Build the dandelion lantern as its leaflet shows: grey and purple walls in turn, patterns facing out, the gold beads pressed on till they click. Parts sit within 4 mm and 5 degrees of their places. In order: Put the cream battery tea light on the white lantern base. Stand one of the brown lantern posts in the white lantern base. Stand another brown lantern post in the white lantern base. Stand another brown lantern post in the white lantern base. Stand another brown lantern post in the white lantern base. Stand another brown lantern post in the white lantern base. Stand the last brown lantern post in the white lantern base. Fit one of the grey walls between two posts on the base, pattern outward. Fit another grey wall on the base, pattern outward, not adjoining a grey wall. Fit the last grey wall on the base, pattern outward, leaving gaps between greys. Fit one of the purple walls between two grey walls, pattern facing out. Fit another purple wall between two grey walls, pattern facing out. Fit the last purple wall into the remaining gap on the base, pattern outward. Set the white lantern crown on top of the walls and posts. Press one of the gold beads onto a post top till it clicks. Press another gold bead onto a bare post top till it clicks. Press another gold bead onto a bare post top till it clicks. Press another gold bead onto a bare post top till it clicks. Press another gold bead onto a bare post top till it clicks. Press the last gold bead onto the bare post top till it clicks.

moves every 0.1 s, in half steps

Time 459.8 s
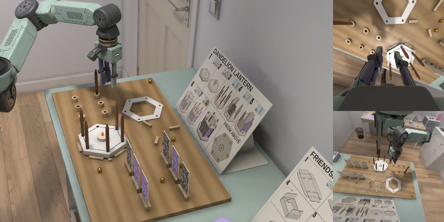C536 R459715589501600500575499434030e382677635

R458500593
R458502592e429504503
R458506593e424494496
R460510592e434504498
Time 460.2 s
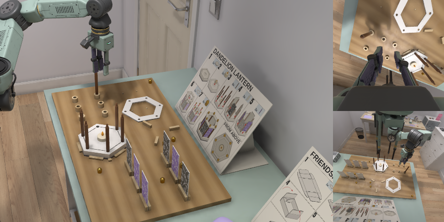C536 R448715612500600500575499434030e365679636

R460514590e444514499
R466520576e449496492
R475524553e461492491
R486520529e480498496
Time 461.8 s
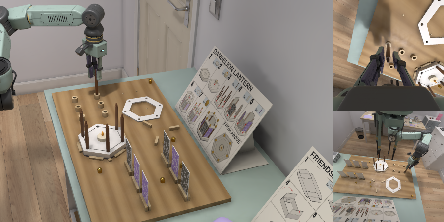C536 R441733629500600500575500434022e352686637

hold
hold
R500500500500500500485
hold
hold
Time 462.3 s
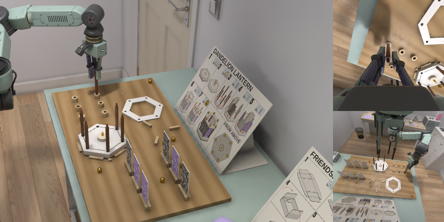C536 R441733629500600500575500434013e352686637

hold
hold
hold
R500498500500500500497
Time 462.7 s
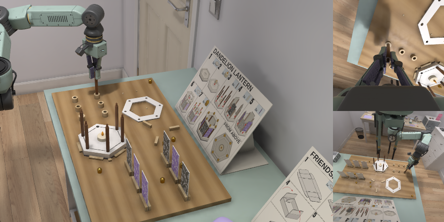C536 R441733629500600500575500434009e352686637

hold
R500490500
R500472500
R501456488
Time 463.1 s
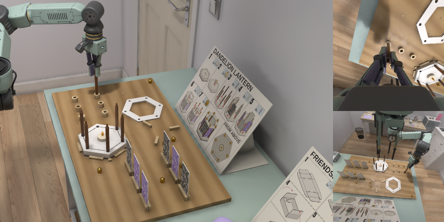C536 R441729629500600500575500434009e352685636

R504454466
R509462441
R512478419
R514490405
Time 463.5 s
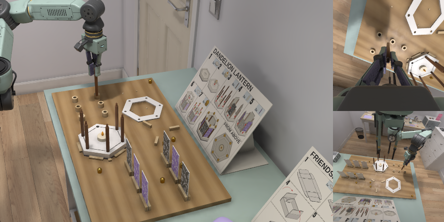C536 R442722617500600500575500434009e356679635

R514494401e535468492
R514496401
R514496401
R514500401e566504504
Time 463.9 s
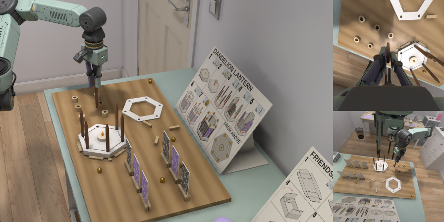C536 R446721593500600501575500434009e365672634

R514502403e572506503
R515506411e565492494
R511510427e561506498
R506516452e550526504
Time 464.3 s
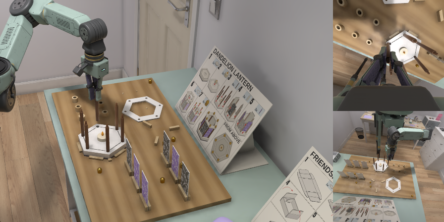C536 R448723575500600501575500434009e380673633

R504522480e525526507
R500520496
hold
R500502502
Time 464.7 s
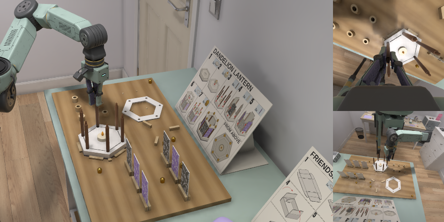C536 R449726573500600500575500434009e383677634

hold
hold
hold
R500504500
R500508500500500502500
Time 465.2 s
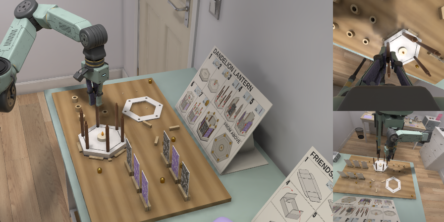C536 R449726574500600500575500434009e383677634

R500508500
R500510500
R500516500
R500520500
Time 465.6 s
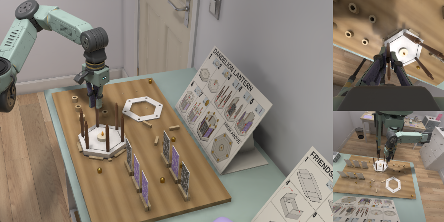C536 R449729574499600500575500434009e383678635

R500518500
R500514500
R500508500
hold
hold
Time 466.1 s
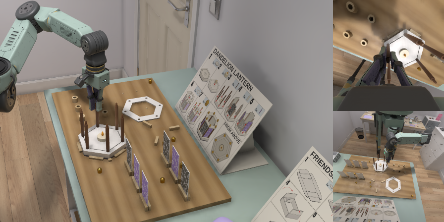C536 R449732574499600500575500434009e384679635

R500502500500500500527
hold
hold
hold
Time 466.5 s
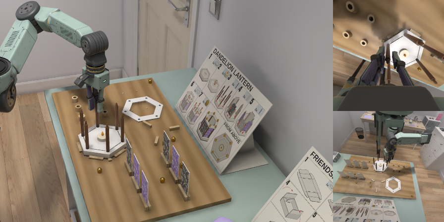C536 R449732574499600500575500434023e384679635

hold
hold
hold
hold
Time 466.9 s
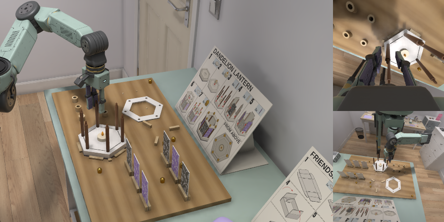C536 R449732574499600500575500434036e384679635

R500484500
R500454500
R505434489500492500500
R518430466500480500500
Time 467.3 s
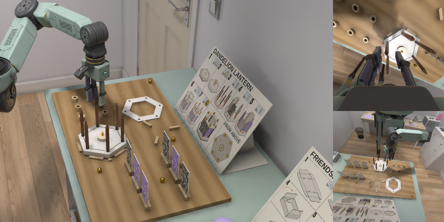C536 R450721572500600500578500437036e384675634

R534444440500464500500e566466470
R546470419500450500500e599490466
R552490408500444500500e610498459
R555498402500440500500e615506452
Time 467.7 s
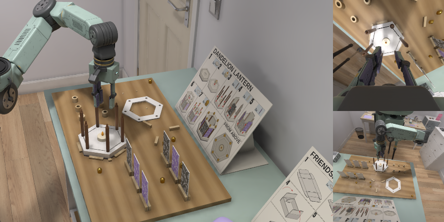C536 R460715554499600500595501470036e403670626

R552504404500440498500e606506445
R555508402500440498500e601510438
R552514406498442498500e587504434
R552522408498444498500e581512434
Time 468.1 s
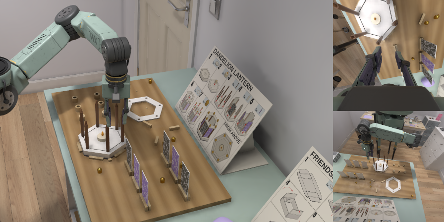C536 R471717533500600500599500514036e425671612

R544530421500450498500e566514440
R531536447500466500500
R518528470498480498500
R507514489498492498500
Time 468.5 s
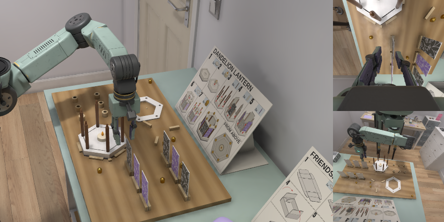C536 R477723523500600500593500535036e435673602

hold
R500500502
hold
hold
R511508505500500500480
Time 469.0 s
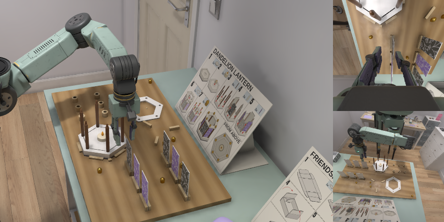C536 R477724523500600500593500536036e435674602

R521518509
R519532508
R510542503
R504540500
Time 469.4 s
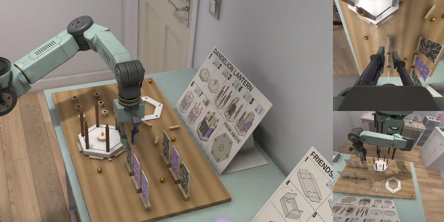C536 R481730524500600500593500536016e436677602

R500532500
R498516500
hold
hold
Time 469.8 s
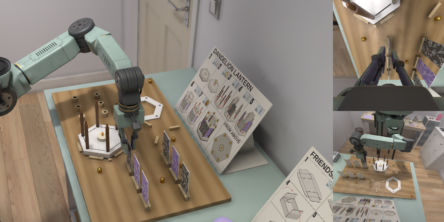C536 R480734524500600500593500536016e437679603

R500500500500500500484
hold
hold
hold
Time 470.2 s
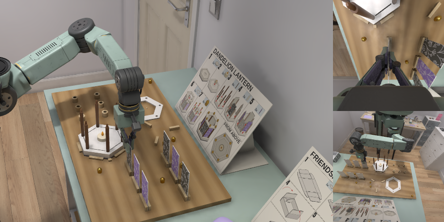C536 R481734524500600500593500536002e437679603

hold
hold
hold
R500500500
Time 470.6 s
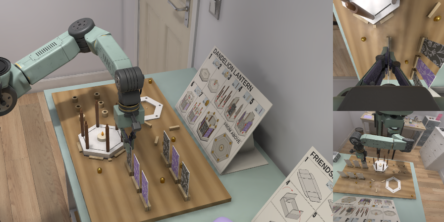C536 R481734524500600500593500536001e437679603

R500496500
R500478500
R498456500
R494434501
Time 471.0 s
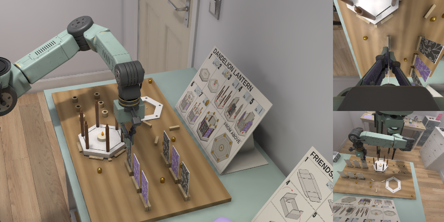C536 R480728524500600500593500536001e436676602

R486418502
R467412506
R448416512
R433428520
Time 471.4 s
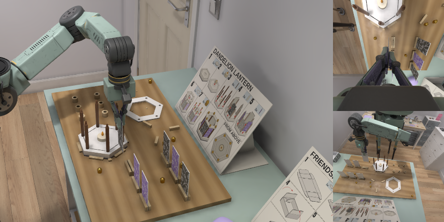C536 R472709526501600500593499536001e431668603

R424438527
R419448536
R418454546
R422464557
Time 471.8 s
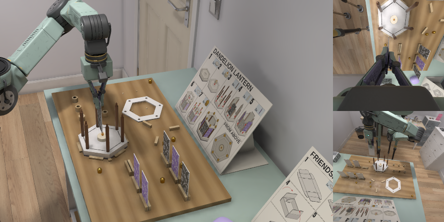C536 R454698535501600500593499536001e419664611

R427474567
R434488576
R442506577
R463548552
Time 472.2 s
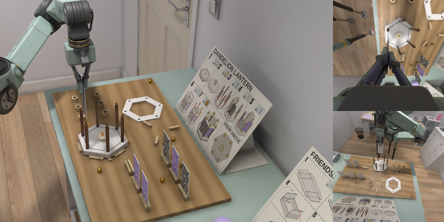C536 R442696548501600500593499536001e405669624

R487586521
R500604504
R500602500
R500582500
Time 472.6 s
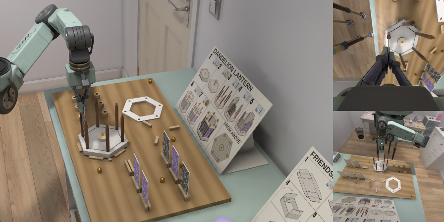C536 R440719551500600500593500536001e403679629

R500562500
R500540500e503526508
R500524500
R500512500
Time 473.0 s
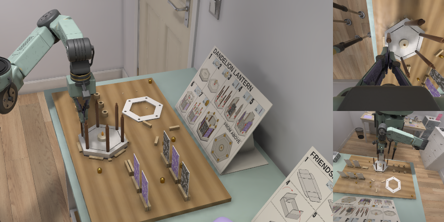C536 R440726551500600500593500536001e403684631

hold
hold
hold
R500504502
R500508502
